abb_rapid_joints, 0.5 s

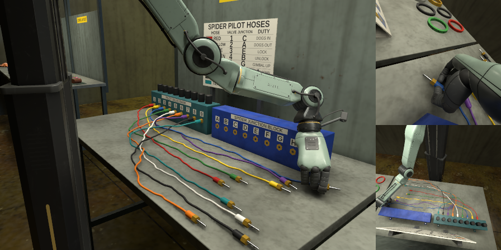R joints 11 29 46 -28 -79 120, 618 -205 1, 21 7 -98, -51 -84 -17, 3, tips 22 39 128, 25 70 129, 8 53 81, -13 48 72. Torso joints 813. Base. Camera 69 -822 415, 24 93 -29, 97 -25 0
MoveAbsJ [11.4,28.9,45.6,-28.3,-79.3,119.9], vmax, fine, tool0;
g_MoveTo 3.4;
Set_thumb [22.3,38.8,128.0];
Set_index [24.5,69.8,128.9];
Set_middle [8.2,52.8,81.3];
Set_ring [-13.2,48.2,72.5];
Set_torso [813.3];
Set_base [0.0,0.0,0.0];

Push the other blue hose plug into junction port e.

MoveAbsJ [11.3,28.6,46.7,-28.2,-80.0,119.5], vmax, fine, tool0;
g_MoveTo 0.0;
Set_thumb [23.3,47.6,124.8];
Set_index [25.5,61.8,126.9];
Set_middle [8.3,53.8,75.6];
Set_ring [-13.2,49.5,68.4];
Set_base [0.1,0.0,0.0];
